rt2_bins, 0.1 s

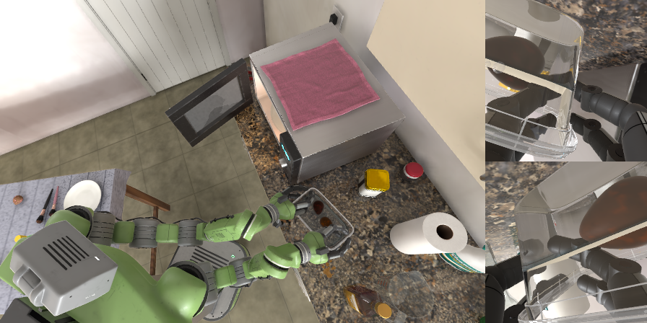R 387 -560 95, 60 -67 -43, 80 51 32, 2, tips 18 -14 146, 18 4 147, -18 18 145, -18 -5 147. L 481 -409 94, 72 -53 -45, 41 85 -33, 0, tips 18 8 146, 18 -7 147, -18 -15 146, -18 7 146. Camera 249 -403 956, 29 28 -92, 39 -91 -15

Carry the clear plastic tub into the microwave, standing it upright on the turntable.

0 127 139 137 128 128 132 255 128 128 128 128 128 128 128 128 128 128 128 128 124 140 137 128 130 133 255 128 128 128 128 128 128 128 128 128 128 128 128
